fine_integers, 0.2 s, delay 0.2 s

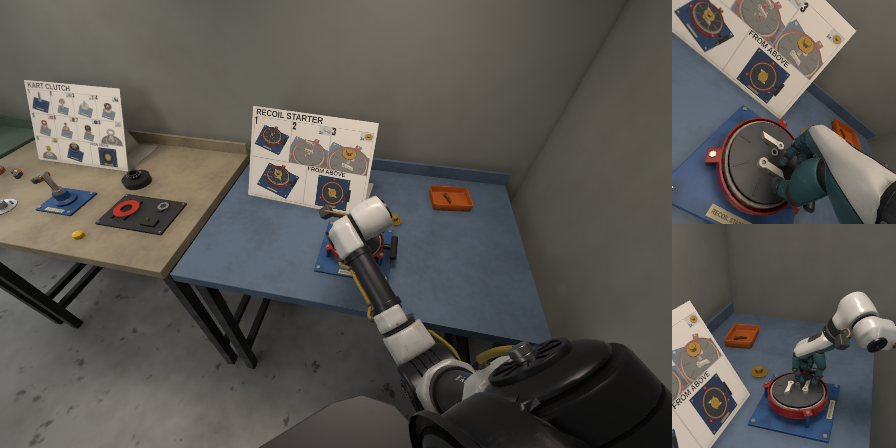R 490 -358 75, 1 2 -100, 76 -65 -1, 8, tips 15 30 125, 16 63 125, 7 44 65, -10 42 58, -22 40 54. Base. Camera 62 -42 690, 61 -33 -72, -47 -88 0
48989,-35813,7479,-28430,-12994,-280,787,1515,3044,12460,1586,6289,12527,676,4373,6543,-989,4191,5849,-2172,4037,5360,0,0,0

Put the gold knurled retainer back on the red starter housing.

49010,-35832,9407,-28428,-12994,-271,785,1523,2961,12464,1486,6289,12527,580,4346,7150,-988,4175,6389,-2154,3984,5765,-7,2,-2
